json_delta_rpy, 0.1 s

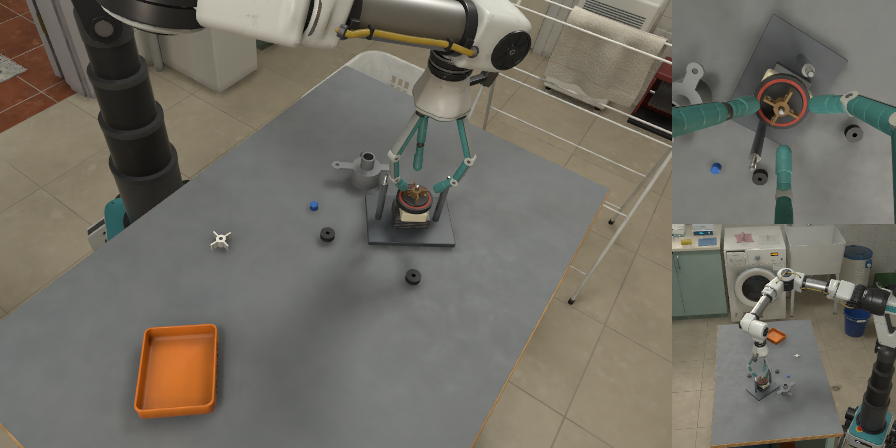R 434 -554 115, 0 0 -100, -33 -94 0, 48, tips 0 -31 200, 26 15 199, -26 15 199. Base. Camera 63 -1062 706, 27 59 -76, 94 -34 7

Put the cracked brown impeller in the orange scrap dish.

{"arm": {"position": {"x": 0.6, "y": -0.3, "z": -6.1}}}
